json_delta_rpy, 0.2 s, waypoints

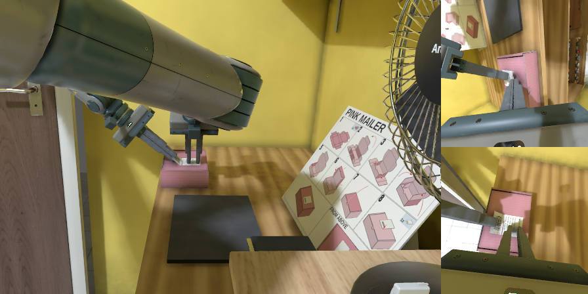R 784 145 70, 34 33 -88, 70 -71 1, 15. L 750 202 73, 54 -55 -64, -44 46 -77, 0. Base. Camera 63 -541 416, 74 60 -30, 64 -77 5

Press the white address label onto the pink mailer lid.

{"right": {"position": {"x": -0.3, "y": -0.7, "z": -7.1}, "rotation": {"roll": -0.1, "pitch": 0.3, "yaw": 0.0}}, "left": {"position": {"x": -0.6, "y": -0.5, "z": -1.6}, "rotation": {"roll": 0.1, "pitch": 0.5, "yaw": 0.0}}, "base": {"forward": -0.1, "left": -0.1, "turn_left": 0.0}}
